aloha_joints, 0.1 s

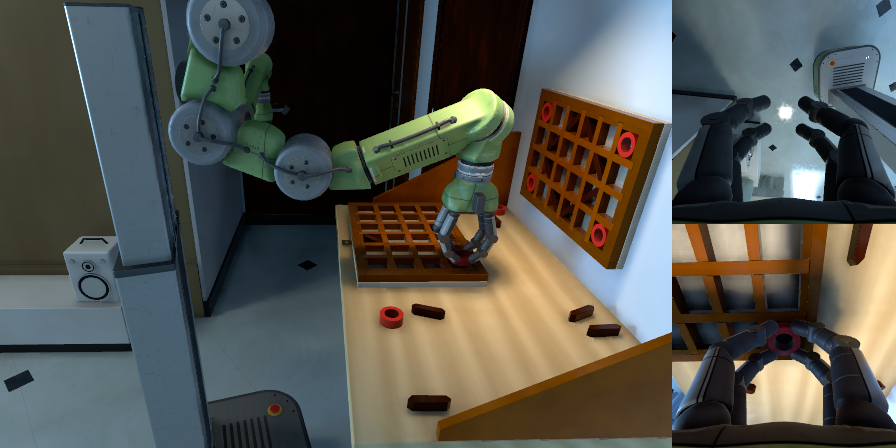R joints 17 -20 76 57 120 148 118, 462 -312 51, 0 1 -100, 97 -26 0, 13, tips 19 -14 145, 18 15 145, -18 15 145, -18 -15 145. L joints 67 -42 80 79 71 -160 83, 205 481 60, 1 0 -100, -18 -98 0, 30, tips 18 23 147, 18 -23 147, -18 -23 147, -18 23 147. Torso joints 848. Base. Camera 20 -927 445, 27 86 -43, 96 -29 1
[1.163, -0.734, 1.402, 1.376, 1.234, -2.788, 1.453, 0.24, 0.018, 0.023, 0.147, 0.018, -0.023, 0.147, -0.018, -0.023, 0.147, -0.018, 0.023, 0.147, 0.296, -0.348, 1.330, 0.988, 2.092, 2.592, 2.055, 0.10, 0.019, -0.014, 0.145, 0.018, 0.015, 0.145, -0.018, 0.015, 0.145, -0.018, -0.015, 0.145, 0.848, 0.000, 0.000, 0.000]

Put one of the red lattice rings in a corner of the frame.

[1.162, -0.733, 1.402, 1.375, 1.234, -2.787, 1.453, 0.24, 0.018, 0.023, 0.147, 0.018, -0.023, 0.147, -0.018, -0.023, 0.147, -0.018, 0.023, 0.147, 0.291, -0.344, 1.324, 0.985, 2.086, 2.588, 2.060, 0.00, 0.018, -0.008, 0.143, 0.019, 0.005, 0.141, -0.017, 0.006, 0.142, -0.017, -0.004, 0.141, 0.847, 0.000, 0.000, 0.000]
